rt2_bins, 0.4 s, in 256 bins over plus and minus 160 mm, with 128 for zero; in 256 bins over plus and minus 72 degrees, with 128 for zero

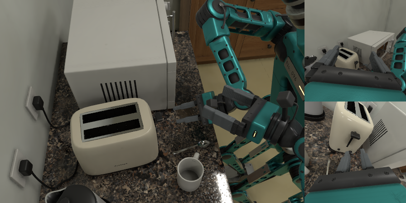R 467 36 1055, 89 -16 -43, 15 -79 60, 32. L 401 160 1278, 74 -67 -7, -66 -70 -26, 94. Camera 571 535 1806, -2 -60 -80, -99 9 -4

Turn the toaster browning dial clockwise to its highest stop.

0 140 124 85 119 129 120 168 128 128 128 128 128 128 0
